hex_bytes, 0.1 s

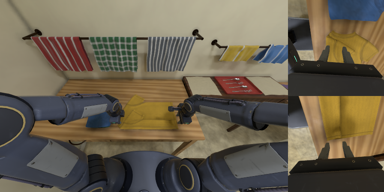R 228 571 301, 0 98 18, 0 -18 98, 39. L -158 571 302, 0 98 17, 1 -17 98, 39. Base. Head 0 49. Camera 1502, 0 75 66, 100 0 0

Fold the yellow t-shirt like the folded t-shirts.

80086A818800800800A427D6886818800800800A5E800800800800800
